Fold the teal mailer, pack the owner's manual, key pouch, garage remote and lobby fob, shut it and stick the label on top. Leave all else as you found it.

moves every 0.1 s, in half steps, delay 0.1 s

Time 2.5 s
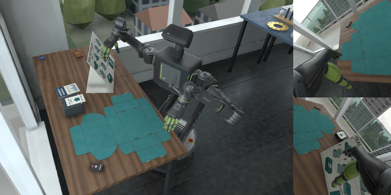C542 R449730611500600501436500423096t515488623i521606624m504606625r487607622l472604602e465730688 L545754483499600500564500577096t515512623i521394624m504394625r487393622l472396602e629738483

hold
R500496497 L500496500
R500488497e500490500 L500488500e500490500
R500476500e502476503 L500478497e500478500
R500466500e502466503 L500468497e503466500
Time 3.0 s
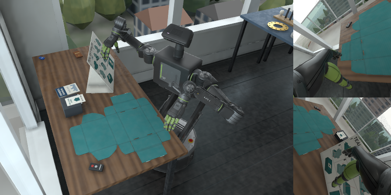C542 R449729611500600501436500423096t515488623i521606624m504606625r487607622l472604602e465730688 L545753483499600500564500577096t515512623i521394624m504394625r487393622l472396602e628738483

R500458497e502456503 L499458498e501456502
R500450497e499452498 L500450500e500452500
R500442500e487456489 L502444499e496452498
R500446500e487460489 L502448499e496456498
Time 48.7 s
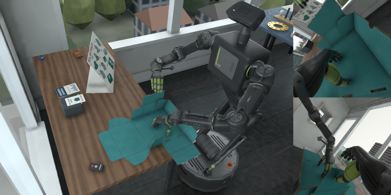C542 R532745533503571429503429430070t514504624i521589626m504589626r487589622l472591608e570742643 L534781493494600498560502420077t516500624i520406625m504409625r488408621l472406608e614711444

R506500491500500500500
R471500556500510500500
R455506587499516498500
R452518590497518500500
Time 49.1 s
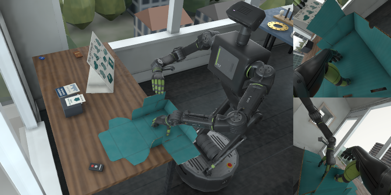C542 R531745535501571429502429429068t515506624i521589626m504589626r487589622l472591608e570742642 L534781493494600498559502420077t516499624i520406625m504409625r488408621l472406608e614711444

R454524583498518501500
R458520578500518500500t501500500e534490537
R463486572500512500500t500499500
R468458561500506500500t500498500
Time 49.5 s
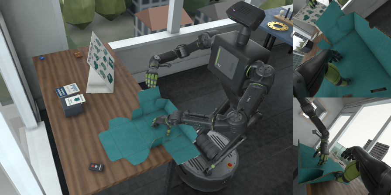C542 R521748552492570429493428430068t515506624i521589626m504589626r487589622l472591608e578741650 L534781493494600498560502420077t516500624i520406625m504409625r488408621l472406608e615711444

R480462537
hold
hold
hold
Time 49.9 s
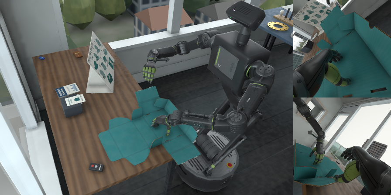C542 R518742559491570429492428431069t515504624i521589626m504589626r487589622l472591608e578737654 L534781493494600498560502420077t516500624i520406625m504409625r488408621l472406608e615711444

hold
R504494472510490500500t500494500i500506500m500506500r500506500l500505498 L512496499
R509490444520480500500t500483499i500517499m500517500r500514500l499513494 L511464495t499491500i501507500m500506500r500506500l500505502
R510488433526476501500t500485499 L507430472495502504500t499486500i501512500m500512500r500512500l500511502e516454474
R513490433526476501500r500509500l500508496 L508414447493504510500t500487500i500511500m500512500r500512500l500512501
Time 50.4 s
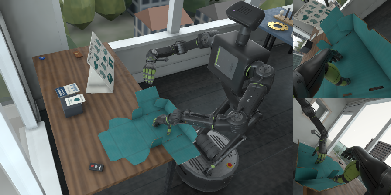C542 R518742553496575434497434425083t515498624i521597626m504596626r487596622l472596606e571734652 L536778493496600497559500419072t515496624i521409626m504410625r488409621l472407608e615709443

R518490433527476503500t500497499r500506499 L505424429491508511500t500488500i500512500m500512500r500512500l500511500
R521494427528476502500 L494440420491510511500t500501500i500501500m500500501r500505500l500504499
R525506422530482503500 L478462409493510510500t501489499i500506500m500503500r500505500l500504500
R529518414531486505500 L470480411494512509500t500498500i500505500m500504500r500504500l500504500
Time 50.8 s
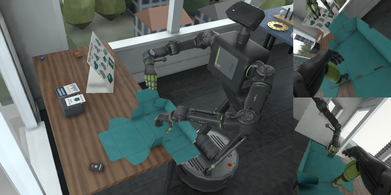C542 R521742540506587450512450414096t515488623i521604625m504606626r487606621l472605602e556730641 L535763479487599491555500416045t515483624i521422625m504423625r488424621l472421609e621701436

R534526411532488506500 L479492444t500497501i500505500
R536530410530490508500 Lt500497500i500503500m500502500
R534538418529490509500 L503496500498500501500t501484497i500508498m500504499
R533546429529490509500 Lt500496499i500503499m500502499
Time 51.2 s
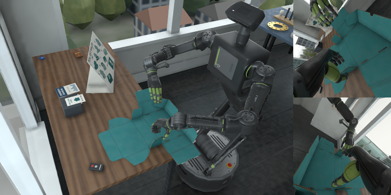C542 R527748522506596473522472407096t515488623i521604625m504606626r487607621l472604602e546729622 L530761466483598490550500414038t515479625i521427626m504427625r488427621l472425609e621702437

R526564447527492513500 Lt499504500i500499500m500501500
R519580461522494513500 Lt499509502m500499501
R514586475517494513500
R511586482513496511500
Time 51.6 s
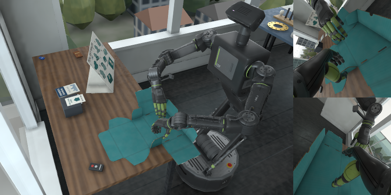C542 R532762510500600492529493405096t515488623i521604625m504606626r487607621l472604602e543729606 L530760466482598489551500414034t515477624i521428625m504428625r488427621l472425609e622702436

R509582491508498507500
R505574496
R501556502
R501540502
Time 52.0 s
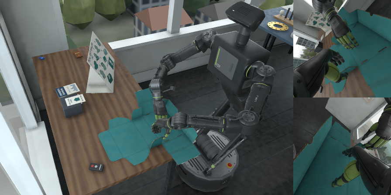C542 R534779508495600499532500405096t515488623i521604625m504606626r487607621l472604602e547734601 L530760466482598489551500414036t515479625i521428625m504428626r488427621l472425609e622701436

R501530502
R501532504m499501500
R502532506m499502500
R500532507m499504501
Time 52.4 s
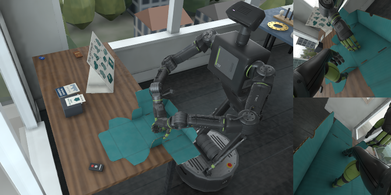C542 R534784507495600496532498405096t515486622i521604625m505604625r487607621l472604602e548737601 L531760467482598489551500414036t515479625i521428625m504428626r488427621l472425609e621701436

Rt501503501
Ri500502499m499505501
Rt501504501i500503499m498506501
Ri500502499m498507501
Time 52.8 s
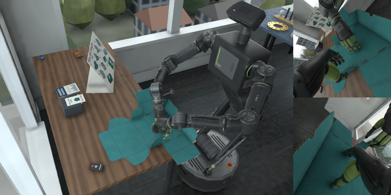C542 R534784507494600496532498405096t515486622i521604625m505603625r487607621l472604602e548737601 L531760467482598489551500414036t515479625i521428625m504428626r488427621l472425609e621702437

Rt501505501i500503499 L499500498
Ri500501500m498507501 L498500497
Rm497507501
Rt501505501m497507500
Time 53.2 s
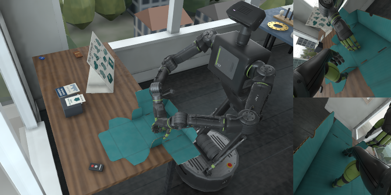C542 R534784507494600496532498405096t515487622i521607624m505605625r487607621l472604602e548736601 L531760467482598489551500414036t515479625i521428625m504428626r488427621l472425609e621702437

Rt501505501
Rm497507500
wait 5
Rt500505501
hold
hold
hold
Rm497504501
L493512498
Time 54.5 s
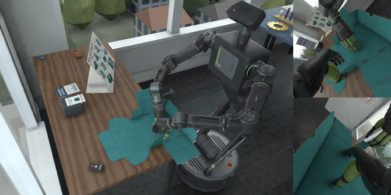C542 R534784507494600497532499405096t515487622i521606624m504607625r487607621l472604602e548736601 L531760467482598489551500414036t515479625i521428625m504428626r488427621l472425609e621702437

L484536495
L478554494e478524521
L484558495e481524519
Rm498504500 L492542496
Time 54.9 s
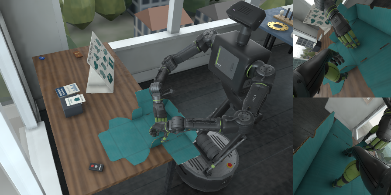C542 R534784507494600496532498405096t515488622i521606624m504607626r487607621l472604602e548736601 L527768466482598489551500414036t515479625i521428625m504428626r488427621l472425609e618705439

L498522497
hold
hold
Rm499502501 Lt500493500i500504500m500505500r500505500l500505500
Rm499501501
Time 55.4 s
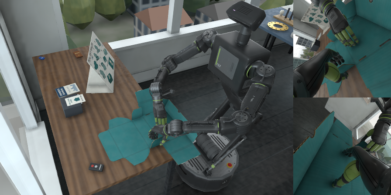C542 R534784507494600497532499405096t515487622i521606624m503609625r487607621l472604602e548736601 L527772465482598489551500414036t515479625i521428625m504428626r488427621l472425609e617708441

Li500504500m500506500r500505500l500505500
Rm499500501 Lt500495500i500504500m500506500r500505500l500505500
Lt500495500i500504500m500506500r500505500l500505500
Rm500500501 Lt500495500i500504500m500506500r500505500l500505500
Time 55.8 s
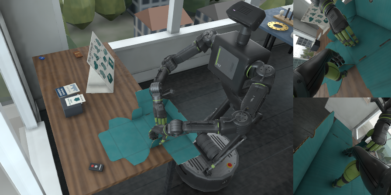C542 R534784507494600497532499405096t515487622i521606624m503609625r487607621l472604602e548736601 L527772465482598489551500414024t515472625i521432625m504434626r488433621l472431609e617708441

Rm500499501 Lt500495500i500504500m500506500r500505500l500506500
Lt500495500i500504500m500506500r500505500l500506500
Rm500498501 Lt500495499i500504500m500506499r500505500l501506500
Lt500495499i500505500m500506499r500505500l501506500
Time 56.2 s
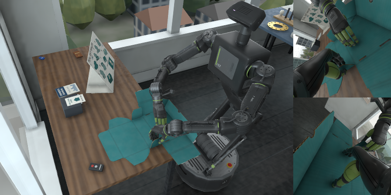C542 R533784507494600497532499405096t516487622i521606624m504608625r487607621l472604602e548736601 L527772465482598489551500414011t515465625i521438625m504442626r488440622l472439609e617708441

Rt499506501 Lt500495500i500505500m500505500r500505500l500506500
Rm500497502 Lt500498500i500505500m500502500r500505500l500505500
Lt500502500i500505500m500499500r500505500
Li500505500
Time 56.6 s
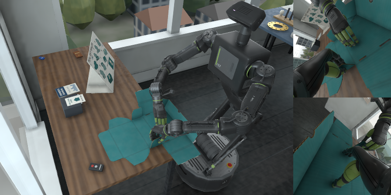C542 R533784507494600497531499405096t516487622i521606624m504608625r487607621l472604602e548736601 L527772465482598489551500414003t515462625i521443625m504447626r488446622l472446609e617708441

Rm500496502 Lt500498500m500501500r500501500l500502500
Lt501489497i500503498m500504499r500502499l500502500
Rm500496502 Lt502480494i499506497m500506498r500503499l500502500
Rt498507502m500495502 Lt503475490i499509495m501506497r501504498
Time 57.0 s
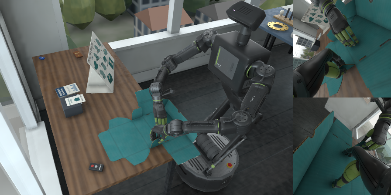C542 R533784507494600497531499405096t516487622i521606624m504608625r487607621l472604602e548736601 L527772465482598489551500414001t515463625i521448625m504447626r487448622l472448609e617708441

L505498504m501506497
L514492512500500503500i499510496m501507497r501505498l500501500
L525490517
Rt498507501 L531490522500498503500r500504498
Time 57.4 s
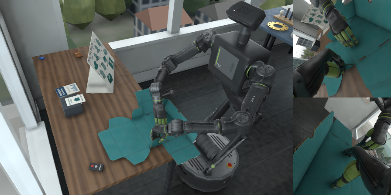C542 R534784507494600496531498405096t516485622i521606624m504607625r487607621l472604602e548737601 L528771466481598489551500414000t515461624i520448624m504448625r488448622l472449609e618707440

L534494522500496503500i500509496r501504498l501502499
L533496525498496501500
Rt498507501 L533502528498494501500
Rm496494503 L531506529498490501500
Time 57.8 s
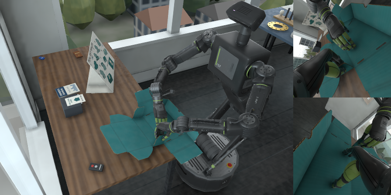C542 R534784507495600496532498405096t515486622i521606624m508608625r487607621l472604602e548737601 L533770469478597486552500415000t513462625i520449624m505449625r488449621l472450609e624706436

L529510526500490500500t508475489i500507497m500505497r500502499l502501500e513488491
Rm495493503 L519510519
Rt497506501 Lt511474489
Rm494492502
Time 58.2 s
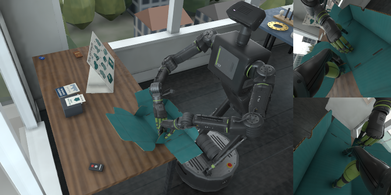C542 R534784507495600496532498405096t515486622i521606624m508608625r487607621l472604602e548736601 L537770473476596483556499417000t510462624i520449624m504449625r488449621l472448610e627703434

Lt512475490l500503499
Rm494492502
Rm493492502
Rm493491502 Lt513474489m500504498r500502499l499503499
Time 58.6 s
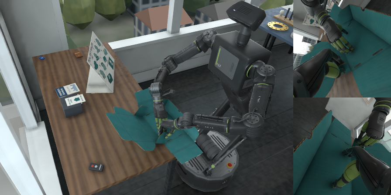C542 R534784507495600496533498406096t515486621i521606624m507608625r487607621l472604602e548736601 L537770473476596483556499417000t511462624i520449624m504449625r487449621l472449610e627703434

Rm493491502
Rm493491502
Rm494491503
Rt499507502
Rm495491503 Lt514474489i500506497r501501500
hold
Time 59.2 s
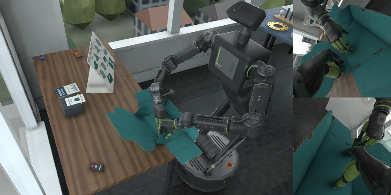C542 R535784507495600496533498406096t514486621i521606624m503607625r487607621l472604602e548736601 L537770473476596483556499417000t511462624i520449624m504449625r487449621l471449610e627703434

Rm496491502
Rm497492502 L513510508505498496500
L527516510505494496500
Rm498492502 L535522514504490495500
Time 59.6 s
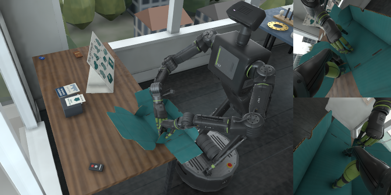C542 R534784507495600496533498406096t515485622i521606624m502606625r487607621l472604602e549737601 L538770473476596484557500418000t513462624i520449624m504449625r488448621l472449610e627703434

L533528521502484496500t514475489i500506498
L526534526500480497500
Rm499492502 L520540527500476500500
L512540526500472500500t510477490
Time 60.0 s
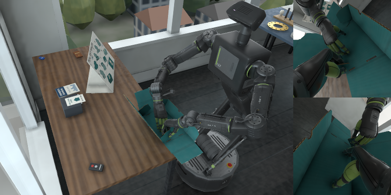C542 R534784507495600496532498405096t515486622i521606624m502607625r487607621l472604602e549737601 L542774477477595480565500424000t516461624i521448625m504448625r488448621l471449610e630704433

R496532508 L504538522502470499500
Rm500492502 L500536517503474498500t506480492i499510496r500502499l501502499
L501534512506486495500
L504534505509496491500
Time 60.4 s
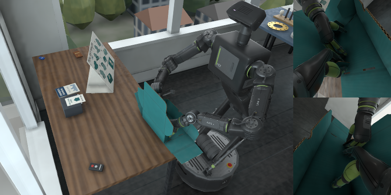C542 R534784507494600496532498405096t515486622i521606624m503607625r487607621l472604602e549737601 L543779481480595476577501437000t519459624i521446625m504448625r488449621l473452609e629711435

L504532502t499480492m501506498l499499500
hold
Rm501491503
hold
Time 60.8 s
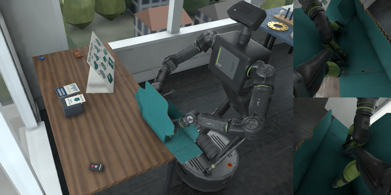C542 R534784507494600496532498405096t514486622i521606624m502607625r487607621l472604602e549737601 L543780481480596479577502437000t517459624i520446625m504448625r488449621l475452608e629712435

hold
Rm501491502
Rt499506501
Rm501491502
Rm502491502
hold
Rt499506501
Rm501490502
Rm501490502
hold
L502526499503498490500
Rt499507502 L502526499507498482500
L500526497511500477500
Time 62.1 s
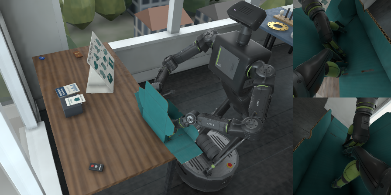C542 R534784507494600496531498405096t515486622i521606624m504607625r487607621l472604602e548737601 L543780481481596479578502437000t516459624i520446625m504448625r488449621l475452608e629712435

Rm501489502 L500526497509500481500e479488505
Rt499507502
hold
Rt499507501
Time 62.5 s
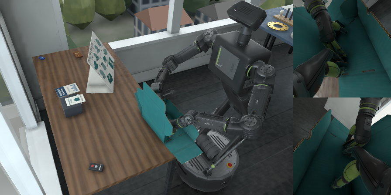C542 R534784507494600496531498405096t515485622i521606624m504606625r487607621l472604602e549737600 L543780481486597482578500437000t516459624i520446625m504448625r488449621l476452608e627709435

hold
hold
Rt499507502m502490502
hold
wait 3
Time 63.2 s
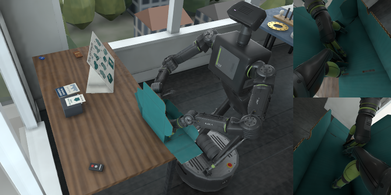C542 R534784507494600496531498405096t515485622i521606624m504606625r487607621l472604602e549737600 L543780481486597483578500437000t516459624i520446625m504448625r488449621l476452608e627709435

Rt499507501
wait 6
Rm502489503
hold
hold
hold
Rm501488502
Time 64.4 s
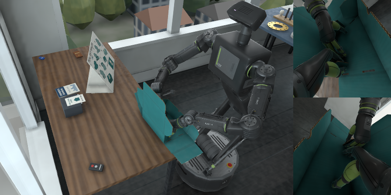C542 R534784507494600496531498405096t515486622i521606624m504607625r487607621l472604602e548737601 L543780481486597483578500437000t516459624i520446625m504448625r488449621l476452608e627709435

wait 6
Rm502487502
hold
hold
R499502508t499515504i500492501m501487501r500493500l500496502
R498470514t500519503i500485501m500486500r500487500l500491505e487480512
R490438534499498496500t501518502i500485501m500489500r500487500
R482420557492498493500t501511500i500488500m499489499r500487500l500494503
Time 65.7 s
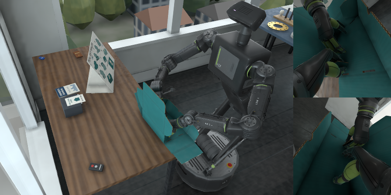C542 R534780509495600498532499405078t515501625i521594625m505594626r487598621l472599605e547735602 L542780481486598483578500437000t516459624i520446625m504448625r488449621l476452608e627709435

R479418573491498491500t500508500i500490500m499488500r500487500l501491503
R478418575491498491500t500508500i500494500m500496500r500492500l500491502
R477420574491498491500t500501500i500496500m500497500l500496501
R475424575491498491500t500501500i500498500m500498500r500498500l500495500
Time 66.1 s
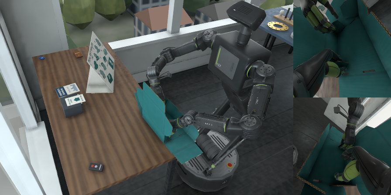C542 R530762524500600491532492406057t515512625i521583625m504585625r487584621l473588609e545729616 L542780481486598483578500437000t516459624i520446625m504448625r488449621l476452608e627708435

R469436580492502493500t501511498i500492499m500493499
R462452584494506495500t500501500i500499500m500498500
R453468589495510496500t500498500i500501500
R450478591495514496500
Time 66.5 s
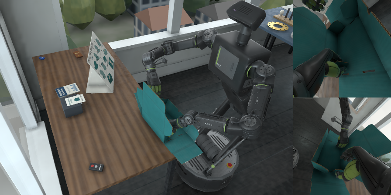C542 R524750541503599485530485406048t516517624i521579625m504581625r487583621l473584609e546723630 L542780481486598483578500437000t516459624i520446625m504448625r488449621l476452608e627708435

R447484593495516496500
R445486594496514498500
R446488592496514498500e522468553
R448498585496514498500
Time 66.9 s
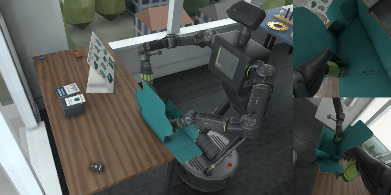C542 R513746561503598481519481404055t515512625i521581625m504582625r487583621l473584609e551718644 L542780481486598483578500437000t516459624i520446625m504448625r488449621l476452608e627708435

R452526567496516498500
R461556545496514498500
R473582524494512499500
R483598507496508501500
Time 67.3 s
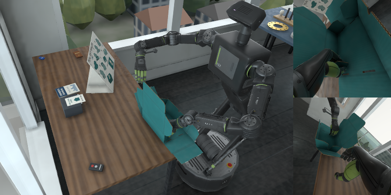C542 R504753574502597477509477403055t515512625i521581625m504582625r487583621l473584609e556716651 L542780481486598483578500437000t516459624i520446625m504448625r488449621l476452608e627709435

R494606495496506501500
R501600482494500499500
R513570463493488500500
R520536446493476500500
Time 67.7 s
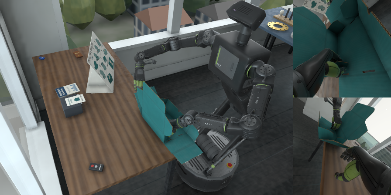C542 R504774572502596472507472404055t515512625i521581625m504582625r487583621l473584609e559725648 L542780481486598483578500437000t516459624i520446625m504448625r488449621l476452608e627709435

R523516436492470499500e478522449
R523510434490468497500e474518444
R522502435488466497500
R521496437485466496500
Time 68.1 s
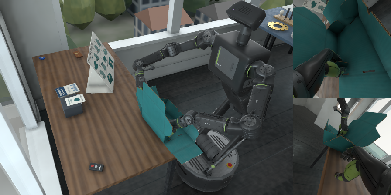C542 R510778559510593466527464411055t515512625i521581625m504582625r487583621l473584609e555731638 L542780481486598483578500437000t516459624i520446625m504448625r488449621l476452608e627709435

R520488443481472491500
R519480451476478488500
R515472459469486485500
R514462468468492484500
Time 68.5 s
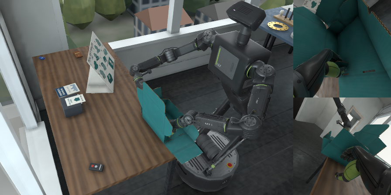C542 R515774548524586454540448425054t515512625i521581625m504581625r487583621l473584609e551734625 L542780481486598483578500437000t516459624i520446625m504448625r488449621l476452608e627709435

R512454476467496482500
R511450477470498482500
R518464467483500490500m500502500
R526480451499500498500e506506498
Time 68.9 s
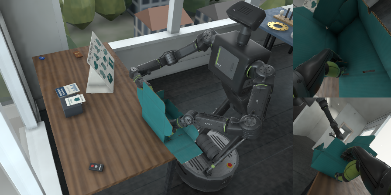C542 R518764542535570437534428439054t515512625i521581625m504581625r487583621l473584609e552737620 L542780481486598483578500437000t516459624i520446625m504448625r488449621l476452608e627709435

R529494449512500506500m500501500
R524502455520500510500i500504501
R518510464528500514500i500505501
R513516473533502518500i500505501m500499500
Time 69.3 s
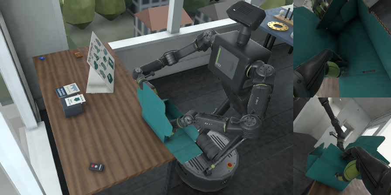C542 R524763533531577445538436433054t515512625i521580625m504582625r487583621l473584609e552738619 L542780481486598483578500437000t516459624i520446625m504448625r488449621l476452608e627709435

R507518480534502520500i500504500
R507518485534500520500
R503522490536500518500
R501528494535502517500i500499500m500501501
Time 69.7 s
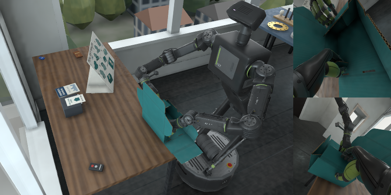C542 R525766530519592465546460420056t515512625i521584626m504581624r487583621l473584609e549734620 L542780481486598483578500437000t516459624i520446625m504448625r488449621l476452608e627709435

R499526498523502511500i500498500
hold
Ri500498500
Rm499500502
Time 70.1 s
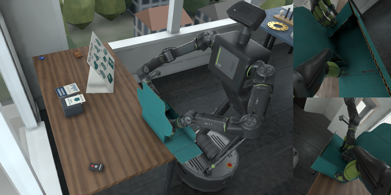C542 R525768530512596476547473416056t515512625i521583626m504582624r487583621l473584609e547731619 L542780481486598483578500437000t516459624i520446625m504448625r488449621l476452608e627709435

R496514501506500501500
R487520499514498505500m499500503
R479528498523498511500
R474538499527500517500
R474548502528502524500
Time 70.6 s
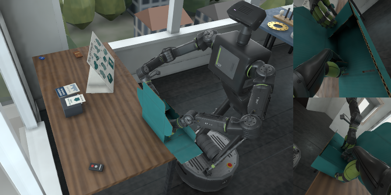C542 R524768530509598481549479416057t515512625i521584626m505584625r487583621l473584609e545730617 L542780481486598483578500437000t516459624i520446625m504448625r488449621l476452608e627708435

R472560506528504529500i499495500
R470572510528506529500i498493500m497494502
R490506497500500497500i497491500m497492502 L490504497500500500500
Ri495488501m497491502 L490504497
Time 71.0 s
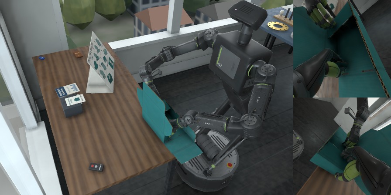C542 R522767529495599489553493415062t515512625i525589624m506588625r487583621l473584609e543727615 L543780481487598483578499437000t515459624i520446625m504448626r488449621l474451609e626708436

Ri497491500m498491501
Ri499500500m499495500
Ri501504500m499497499
Rm500498499
